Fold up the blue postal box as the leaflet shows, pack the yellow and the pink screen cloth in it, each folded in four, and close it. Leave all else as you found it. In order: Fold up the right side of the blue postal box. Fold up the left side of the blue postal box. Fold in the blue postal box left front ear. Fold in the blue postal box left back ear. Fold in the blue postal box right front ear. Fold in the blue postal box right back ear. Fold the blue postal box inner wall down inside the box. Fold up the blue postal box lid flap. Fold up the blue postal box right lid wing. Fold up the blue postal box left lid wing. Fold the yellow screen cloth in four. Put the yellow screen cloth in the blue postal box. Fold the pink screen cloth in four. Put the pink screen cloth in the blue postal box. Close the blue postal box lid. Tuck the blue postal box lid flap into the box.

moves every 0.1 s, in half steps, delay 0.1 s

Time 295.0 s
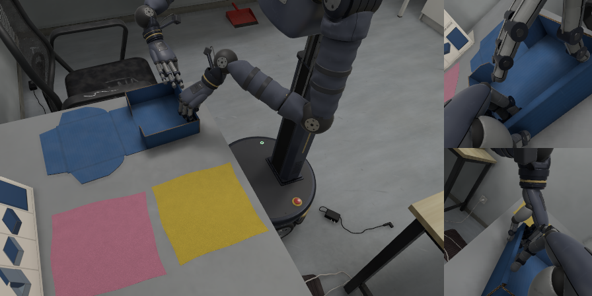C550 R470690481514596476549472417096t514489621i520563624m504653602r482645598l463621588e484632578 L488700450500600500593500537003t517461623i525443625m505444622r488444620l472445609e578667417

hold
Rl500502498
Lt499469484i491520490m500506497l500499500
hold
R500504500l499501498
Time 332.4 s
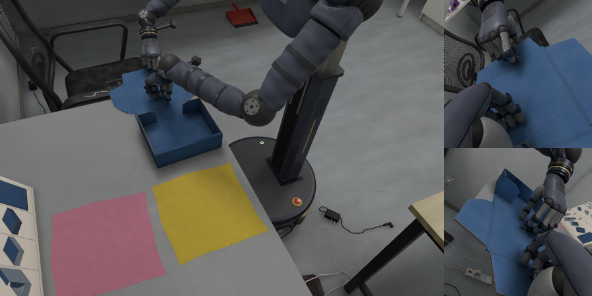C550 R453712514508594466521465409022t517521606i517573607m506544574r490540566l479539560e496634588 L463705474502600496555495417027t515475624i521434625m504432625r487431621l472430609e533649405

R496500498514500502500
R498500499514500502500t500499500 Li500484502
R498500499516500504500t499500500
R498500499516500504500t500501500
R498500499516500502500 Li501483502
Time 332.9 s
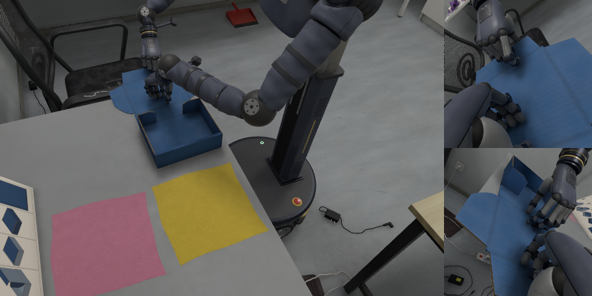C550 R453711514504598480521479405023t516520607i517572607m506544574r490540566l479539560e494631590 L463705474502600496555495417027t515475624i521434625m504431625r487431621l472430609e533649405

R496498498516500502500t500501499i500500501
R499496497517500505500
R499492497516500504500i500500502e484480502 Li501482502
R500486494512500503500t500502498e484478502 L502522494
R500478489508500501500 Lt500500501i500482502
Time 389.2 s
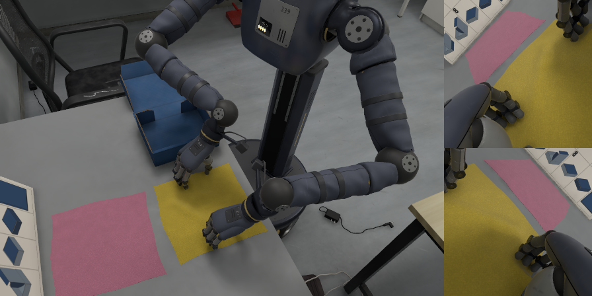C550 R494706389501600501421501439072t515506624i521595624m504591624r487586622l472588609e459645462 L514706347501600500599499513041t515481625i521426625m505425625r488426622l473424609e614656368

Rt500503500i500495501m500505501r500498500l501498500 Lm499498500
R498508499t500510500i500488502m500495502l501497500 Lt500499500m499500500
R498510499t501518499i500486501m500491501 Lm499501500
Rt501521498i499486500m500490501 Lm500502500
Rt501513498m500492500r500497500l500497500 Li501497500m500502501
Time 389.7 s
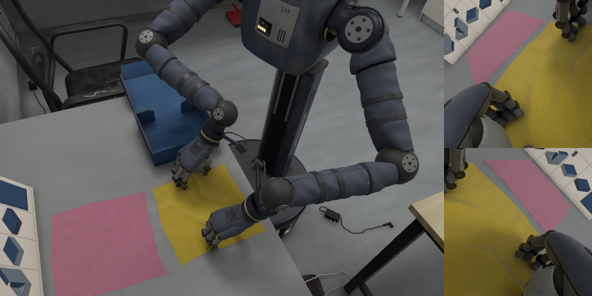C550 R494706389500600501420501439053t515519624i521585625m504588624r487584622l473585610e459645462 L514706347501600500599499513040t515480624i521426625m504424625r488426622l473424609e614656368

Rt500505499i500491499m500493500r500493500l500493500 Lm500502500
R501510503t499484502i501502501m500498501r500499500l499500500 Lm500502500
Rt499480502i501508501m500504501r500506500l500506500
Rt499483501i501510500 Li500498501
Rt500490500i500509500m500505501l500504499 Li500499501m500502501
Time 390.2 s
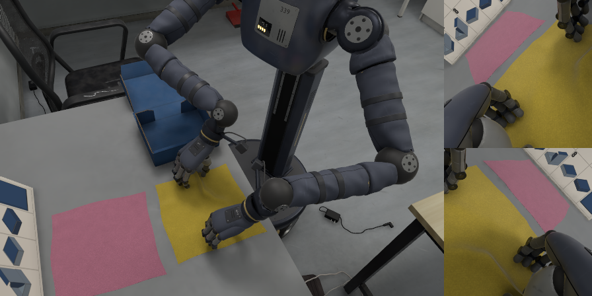C550 R494706389500600501421501439055t515512624i521582626m504583625r487584622l472586610e459645462 L514706347501600500599499513039t515480624i521425625m504426625r488426622l473424609e614656368

Rt500497500i500506500m500504501
Rm500505501l500501500 Li501500500
Lm500501500
R497508501
Ri500501500m501504502 Li499500500
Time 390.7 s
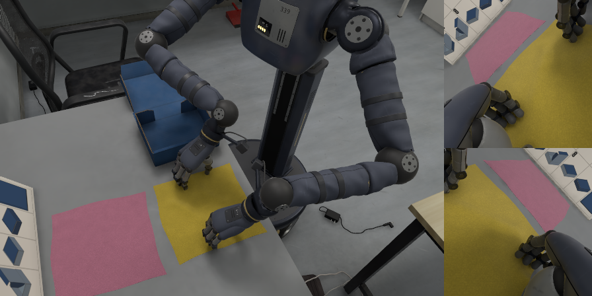C550 R494706389500600501421501439065t515507624i521589625m504586625r487586622l472589609e459645462 L514706347501600500599499513038t515480624i521426625m504427625r488426622l473424609e614656368

Ri501500500
Ri500499500
R498510499i500497500 Li500501500m500499500
Rm500504501
hold
Rm499504501 Lm500499500
hold
R499504502 L503506499i500502500
R499498502503500499500 L503500499501500498500
R498492499500500500500m500503501 L500494500
R500488500499500502500 L500490500500500500500
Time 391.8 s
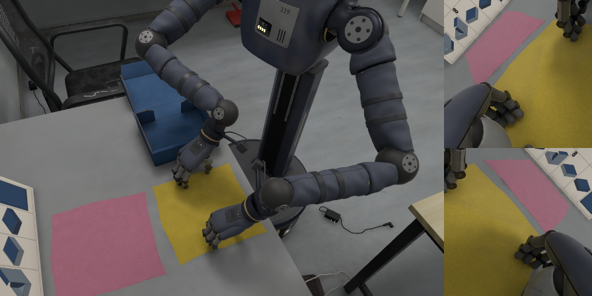C550 R494706389500600502420501439065t515507624i521586625m504589626r487586622l473589609e458645462 L514706347501600501599498513038t515480624i521427625m504427625r488426622l473424609e615656368

Rm500498500
Rm500497499 Li500499500
Rm500497499
hold
Rt500504500i500496500m500496500r500496500l500498500 Lt500496500i500504500m500504500r500505500l500504500
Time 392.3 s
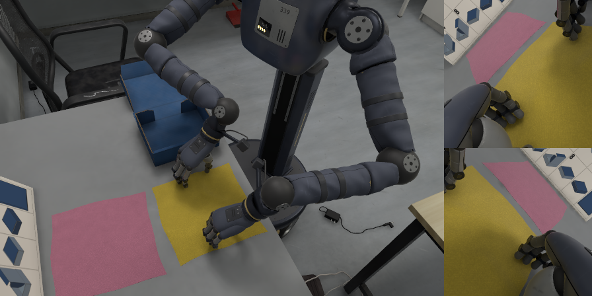C550 R494704389499600501420500439064t515507624i521586625m504586625r487586622l473589609e458644462 L514704347501600501599499513038t515480624i521427625m504427625r488426622l473424609e615656368

R498500499t500512500i500488500m500488500r500488500l500490500 L497498501t500495500i500505500m500505500r500506500l500505500
Rt500512500i500488500m500488500r500488500l500490500 L496498500t500495500i500505500m500505500r500506500l500505500
R498500499t500511500i500488500m500488500r500488500l500491499 L494500498t500498500i500501500m500501500l500504500
R498500499t500510500i500494500m500495500r500494500l500491499 L493500497t501492498i500504499m500502499l500502500
R496500498498500499500t500504500i500494500m500495500r500494500l500496500 L493500497t500497500i500502500m500501500
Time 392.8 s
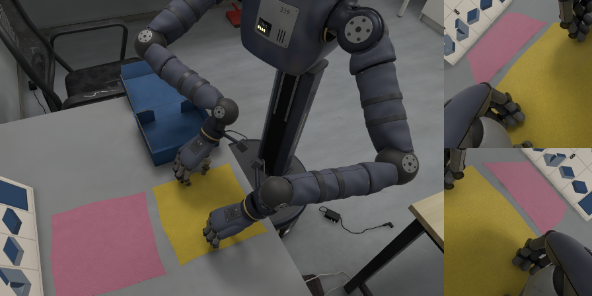C550 R494704389500600501420500439035t515521625i521571626m504572626r487571622l473575609e458644462 L513704346501600501599499512027t515474624i521432625m504432625r488433622l473431609e613656367

Rt500503500i500496500m500495500l500495500 L493500497t501492498i500505499m500502500
Rt500502499m500498499 L494500498t499502501i500500501
Rt501510498i500495499m500497499 L496500498
R502504501t500502500i500498500m500499500
Rt500506499i500496499m500497500 L500502500t500502500
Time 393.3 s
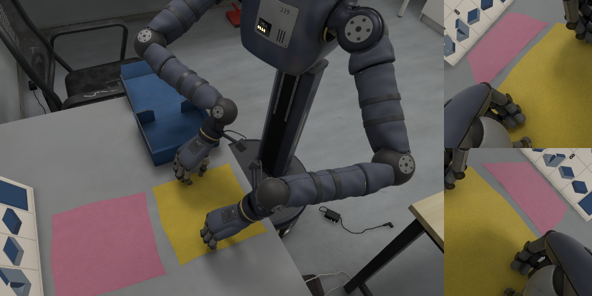C550 R493704389500600500420500439020t515530623i521564625m504566625r487567622l473569609e458644462 L512704346501600501599499512022t515471624i521434626m504434625r488433622l473431609e612656367

R500504500t500497501i500502500m500500501 L500504500
R500504500m500501500 L500506500
Rt500496501 L500506500
R500502500
hold
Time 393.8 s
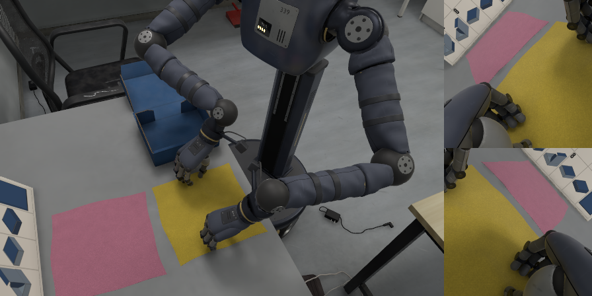C550 R493705389500600500420500439023t515528624i521566625m504566625r487567622l473569609e458645462 L512705345501600501599499512024t515473624i521434626m504434625r488433622l473431609e612657367

hold
hold
R500502500 L500502500
R500506500 L500506500
R500508500 L499510502
R500508500 L502512501
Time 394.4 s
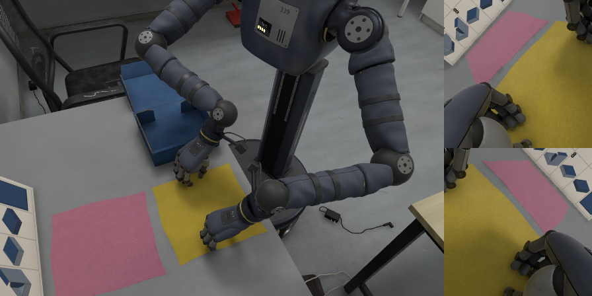C550 R493706389500600500420500439024t515527624i521566625m504567625r487567622l473569609e459645462 L511706346501600500599499513023t515473624i521435626m504434625r488433622l473431609e612657368

R500510500 L502512501500500500500
Li501498499
hold
R497512501 Li501498500
Li500498500m500499500r500503500l500503500
R497510501 Lt501496499i499501500m500501500r500505500l500505500
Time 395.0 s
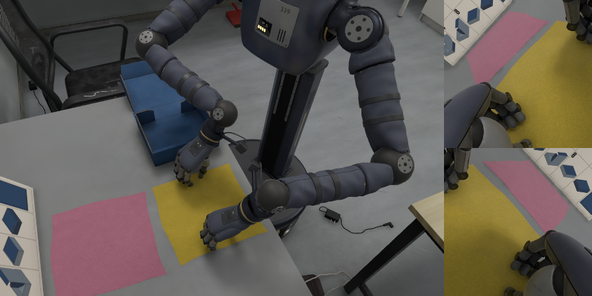C550 R494706389500600500421500439023t515528624i521566625m504566625r487567622l473569609e459645463 L512706346500600500599500513023t515472624i521433625m504434625r488435622l472433609e612657368

Rt501499500 Lt501491498i499503500m500502500
Lt501488497i500506499m500503499
Ri500501501m500500501
Rt501499501 Lt499509502i500497501m500497501r500495500l500495500
Li500494502m500496502
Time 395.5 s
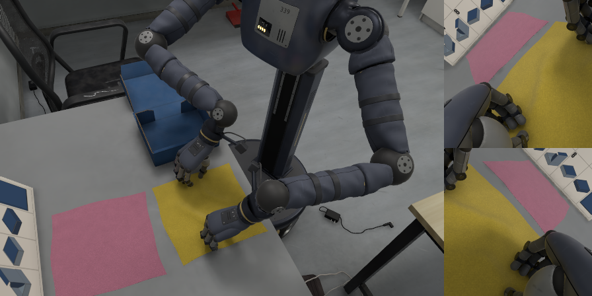C550 R493706389500600500421500439023t515527624i521565625m504566625r487567622l473569609e459645463 L511706346500600500599500513011t516463622i521439624m504436624r488437622l472434609e612657368

R499510502t501494500i500507500m501506500r500505500l500505500 Lt499514502i500488502m500491502r500492500l500492500
Rt501492500i500508500m501507500 Lt500512502i500487502m500490502r500494500
R500506500t501491500i499508500m500507500 L500506500t500510501i500488502m500490502
R498502499m500505501 L500504500i500490501m500492501
R498498499t500493501i500506501 L501502498
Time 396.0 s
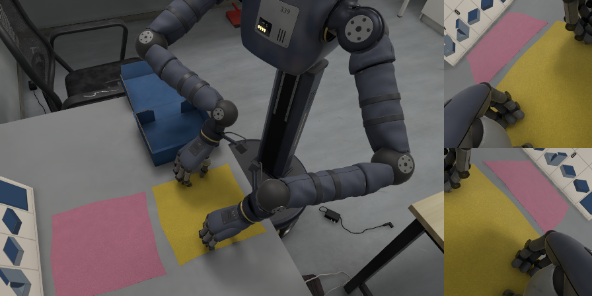C550 R494706389500600500421500439036t516521624i520572625m504572625r487572622l472574609e459645463 L512706346500600500599500513039t515480625i521426626m504426626r488428622l472427609e612657368

R498496499 L501498498t500499500i500496500
R500492500t500505500i501497500m500499500r500495500l500496500 L500494500t500497500i501500500m500500501
R500492500t500513498i500492499m500496499 L500492500i500504500m500502500
Rt501519496i500490498m500495498 L500494500i500506500m500504500
R501498498t499498500i500500499m499499500r500504500l500503500 L502496501m500504499
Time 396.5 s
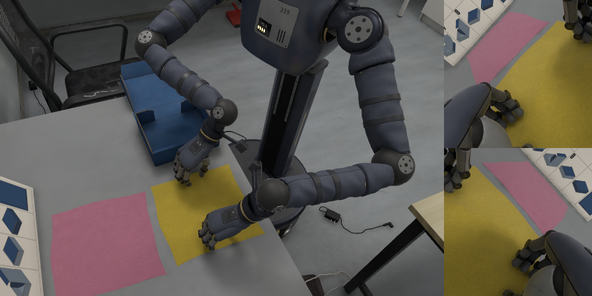C550 R493705389500600500420500439021t516533622i521567624m505570624r487567622l472570609e458645463 L512704346501600500599499513036t515478624i521427626m504427626r488428622l472427609e612657367

Ri500504501 L504498500
R501502498i500504501 L503502499
R500504500m500501500 L500504500
R500506500 L499504502
L500504500
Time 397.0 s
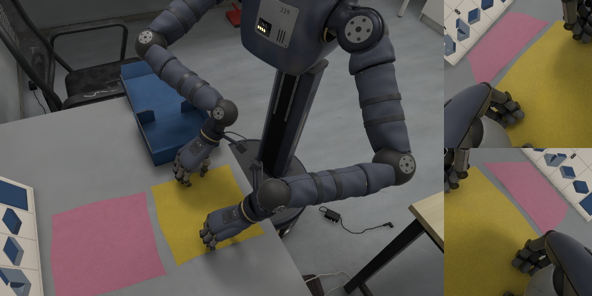C550 R493705388500600500420500439034t515522624i521571625m504571625r487572622l472573609e459645462 L512705345501600500599499513035t515478624i521428626m504428625r488428622l472427609e613656367

hold
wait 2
R500502500 L499502502
R500506500 L499504502
R499508502 L500506500
R499510502 L500508500i500501499
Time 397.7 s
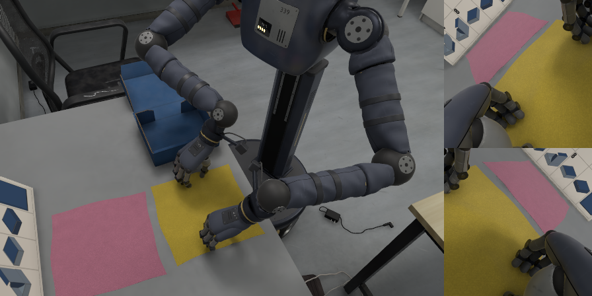C550 R494706388500600500420500439034t515522624i521571625m504571625r487572622l472573609e459646462 L512706346501600500599499513035t515478624i521428626m504428625r488428622l472427609e612657368

L502510501
L503510499500500500500
hold
R500512500t501500501 L501510498
L501512498
hold
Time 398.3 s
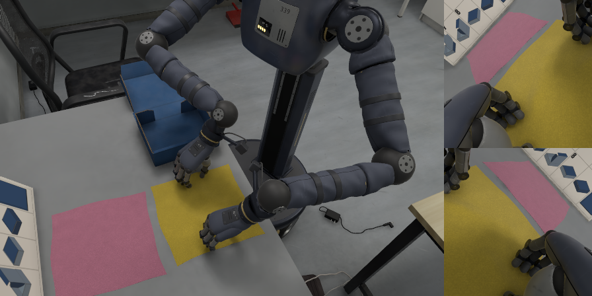C550 R494706388500600500421500439033t514523624i521571625m504572625r487572622l472573609e459646462 L512706346500600500599500513034t515478624i521429625m504429625r488428622l472427609e612657368

R497512501 Lt501500500
hold
Rt501498500
Li500499501
Lm499500501
R498506499m501500501 L502508501
R498500499 L503500499
R500494500 L503496499
R500490500 L500492500m500499500
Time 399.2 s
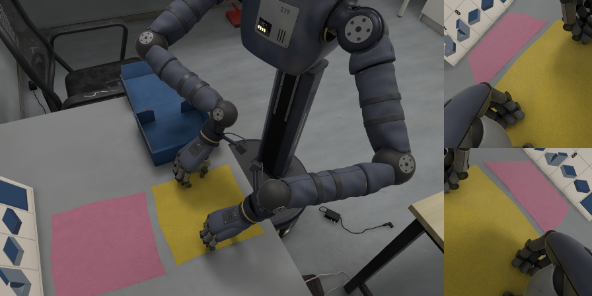C550 R494706388500600501421500439034t515522624i521571625m505571626r487572622l472573609e459646462 L512706345500600500599500513034t516478624i521429626m503429626r488428622l472427609e613657368

R500490500m499500500 L500490500t499500500
R499494502t500501500 L500492500m501500500
R497498501 L496496498
R494500498 L493498497
R493500495 L488500497
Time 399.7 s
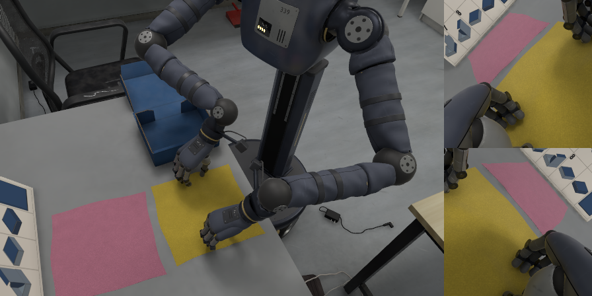C550 R493704388500600500420500439034t516522624i521571625m504571626r487572622l472573609e458645463 L512704345500600500599500513034t515478624i521428626m504429626r488428622l472427609e612656367

R491500496 L486500497
R493502497 L489502495
R496504498 L493504497
R500506500 L498506499
R500508500 L500508500
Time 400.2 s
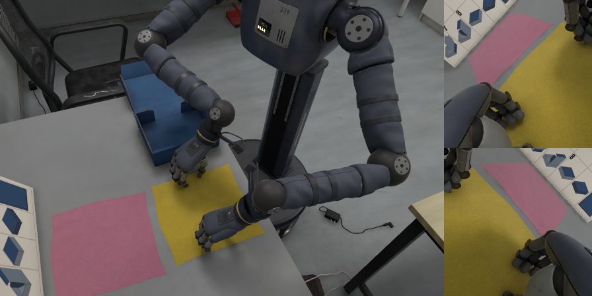C550 R492705387500600500420500439034t516523624i521571625m504571626r487572622l472573609e458645463 L509704344500600500599500513034t515478624i521428626m504429626r488428622l472427609e609657367

hold
L500504500
hold
hold
hold
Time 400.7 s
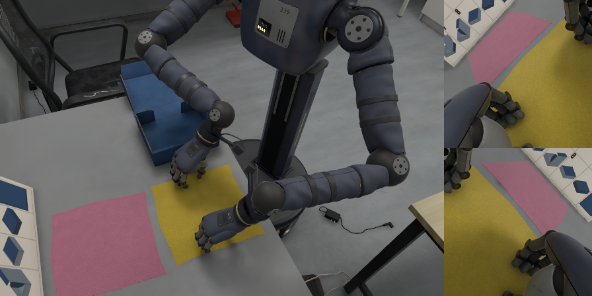C550 R492706387500600500420500439034t516523624i521571625m504571626r487572622l472573609e458645463 L509706344500600500599500513034t515478624i521428626m504429626r488428622l472427609e609657367

R502504501
R499506502 L500504500m500500499
R499508502 L500508500
R500510500 L500512500501500498500
R500510500t499500500m500501500
L502512501
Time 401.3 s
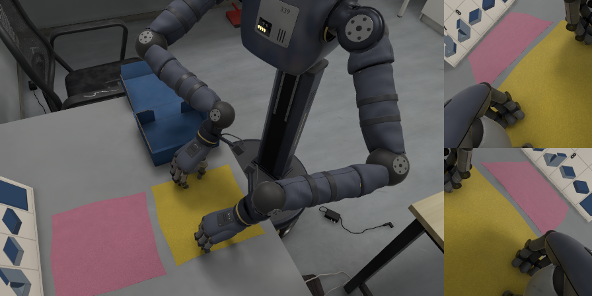C550 R492706387500600500420500439033t515523624i521571625m504571625r487572622l472573609e459646463 L509706344500600500599500513034t515478624i521429626m504429625r488428622l472427609e609658368

R499512502t499499500 Li500499499
hold
Rm501500500
L500510500m500500501
Lt501497500r500504500l500504500
Lt501493499i500502500m500501500
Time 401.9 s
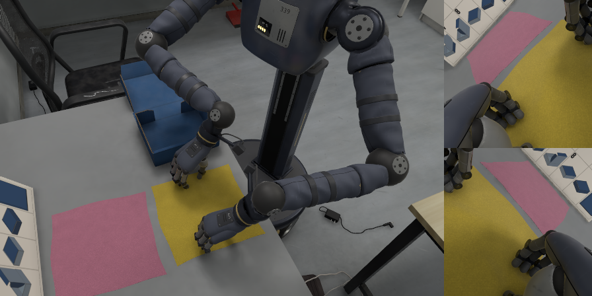C550 R492706387500600500420500439033t515523624i521571625m505571625r487572622l472573609e459646463 L509706344500600500599500513034t514477624i521428625m504429625r488428622l472427609e609658367

Lt501490498i500504500m500502500
Rt499498501 Lr500502500
Rm499500500 Lt500499500i500501500r500502500l500502500
Lr500502500
Rt500501500i500498500m500498500r500497500l500497500 Lt499504502i500499501m500501501r500503500l500502500
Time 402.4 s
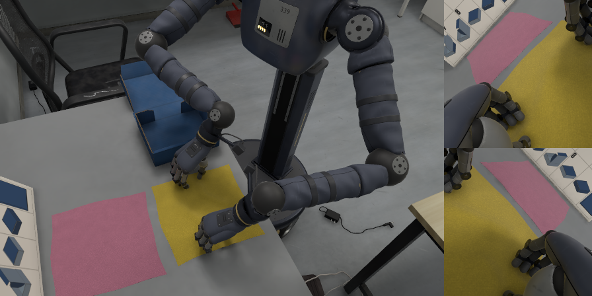C550 R492706387500600500420500439033t515523624i521571625m504571625r487572622l472573609e459646463 L509706344500600500599500513023t515469623i521431624m504431624r488434622l472432609e609658368

Rt500504500i500495500m500496500r500494500l500495500 Lt500500501i500502501m500503501r500506500l500505500
R497510501m500496500r500494500l500495500 L502510501t500499501m500504501r500506500l500505500
Rt500505500i500495500m500496500r500494500l500495500 L502512501t500497500i500504500m500504500r500506500l500506500
R498512499t500505500i500495500m500496500r500494500l500495500 Lt500497500i500505500m500505500r500506500l500506500
Rt500505500i500495500m500496500r500494500l500495500 Lt500496500m500505500r500506500l500506500
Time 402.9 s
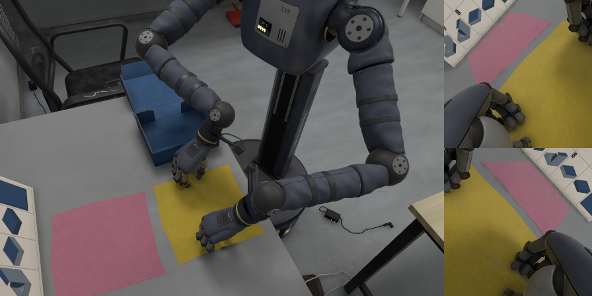C550 R492706388500600500421500439023t515527624i521565625m504565625r487563622l472566609e459646463 L509706344500600500599500513018t515468624i521435625m504437625r488442622l472440609e609658368

Rt500505500i500495500m500496500r500494500l500495500 Li500504500m500504500r500506499l500506500
Rt501505500i500495500m500496500r500494500l500495500 Lt500496500i500504500m500505500r500506499l501506500
Rt501505500i500495500m500496500r500494499l501495500 Lt500495500i500504500m500505500r500506500l501506500
Rt501506500i500494500m500496500r500494499l501495500 Lt500495500i500504500m500505500r500505500l500506500
Rt500506500i500494500m500495500r500494500l500495500 Lt500495500i500504500m500505500
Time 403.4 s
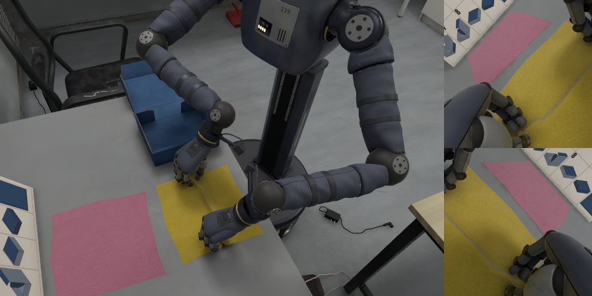C550 R492706387500600500421500439010t515533625i521557626m504559625r487553621l473558609e459646463 L509706344500600500599500513006t515464625i521442625m504443625r487452622l472449610e609658368

R497512501t500506500i500494500r500495500l500495500 Lt500495500i500505500m500505500
Rt500506500i500493499m500495500r500495500l500495500 L501512498t500495500i500504500m500505500
R497512501t500506499i500493498m500495500l500495500 Lt500494500i500505500m500505500
Rt500504499i500494498m500495500l500496500 L501512498i500506500m500505500
Rt500502499i500497499m500494499 L501512498t500497499m500503499
